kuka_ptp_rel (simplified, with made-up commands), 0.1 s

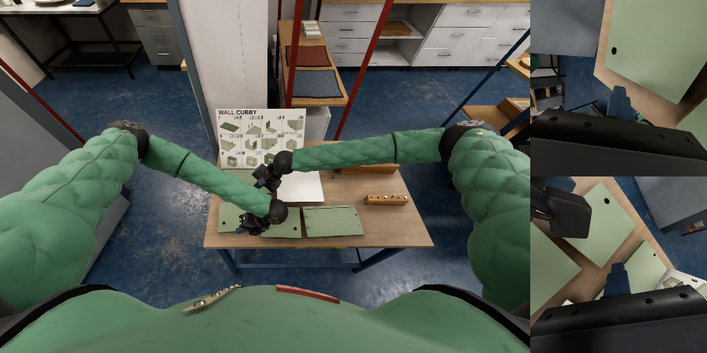R joints 69 35 -108 109 75 -35 -80, 595 47 109, -5 58 -81, 46 73 50, 0. L joints 68 20 -122 113 67 -106 112, 431 104 57, -6 68 -73, 6 -73 -68, 0. Torso joints 888. Base. Head 0 54. Camera 138 -2 857, 57 0 -82, 0 -100 0

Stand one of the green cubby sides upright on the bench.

R: PTP_REL {A1 -0.92, A2 -1.88, A3 -0.52, A4 -2.05, A5 0.35, A6 2.67, A7 -8.77}
